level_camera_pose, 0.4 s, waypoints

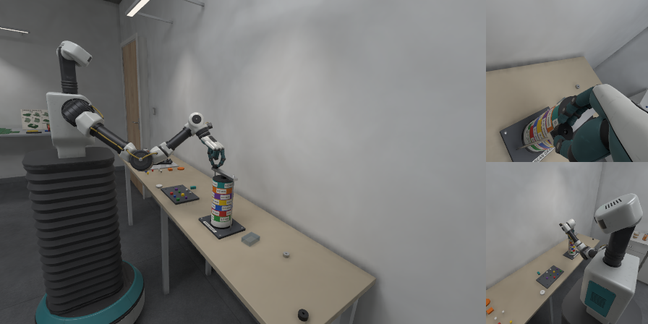R -112 313 1101, 0 100 0, 93 0 -37, 20, tips 17 30 123, 24 63 126, 7 68 126, -10 43 56, -22 42 51. Base. Camera 609, 2 26 97, 100 -7 0
R472578525500600500593500463020t500500500i500500500m500500500r500500500l500500500 B500500500

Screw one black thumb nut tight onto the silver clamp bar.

R471578525500600500599500486040t499490501i499513499m500509499r500500504l501497503
